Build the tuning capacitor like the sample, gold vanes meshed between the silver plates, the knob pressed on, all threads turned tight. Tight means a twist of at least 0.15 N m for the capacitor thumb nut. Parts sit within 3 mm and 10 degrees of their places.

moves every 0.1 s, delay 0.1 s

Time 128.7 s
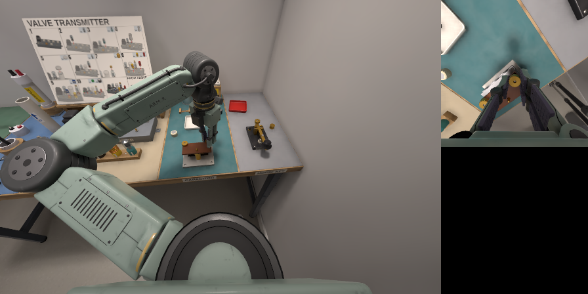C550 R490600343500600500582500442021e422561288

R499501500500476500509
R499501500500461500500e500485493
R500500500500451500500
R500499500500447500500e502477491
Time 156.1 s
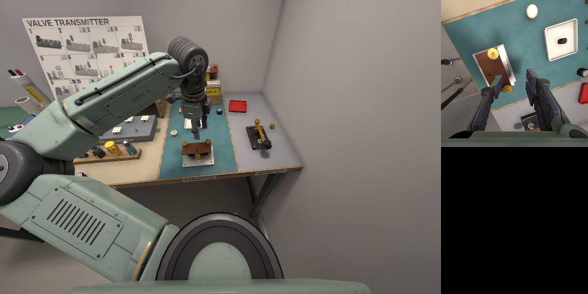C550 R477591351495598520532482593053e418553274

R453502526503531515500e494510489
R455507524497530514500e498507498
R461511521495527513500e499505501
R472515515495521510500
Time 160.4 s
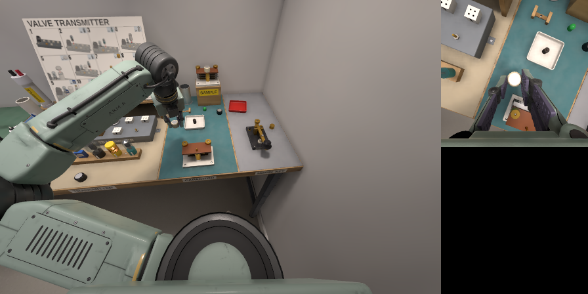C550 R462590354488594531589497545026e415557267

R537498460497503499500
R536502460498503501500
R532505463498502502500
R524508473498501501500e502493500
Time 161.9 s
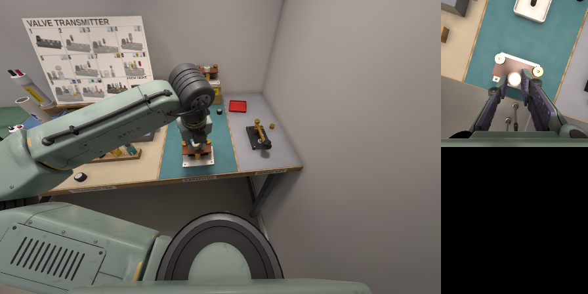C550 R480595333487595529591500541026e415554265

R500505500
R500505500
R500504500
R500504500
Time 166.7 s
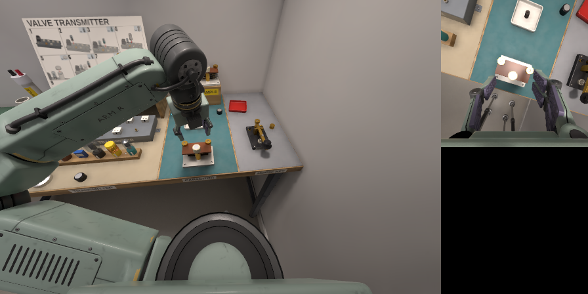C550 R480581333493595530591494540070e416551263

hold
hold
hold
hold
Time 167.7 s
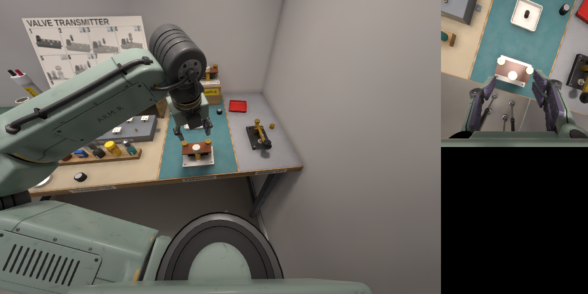C550 R480581333493595530591494540070e416551263

done
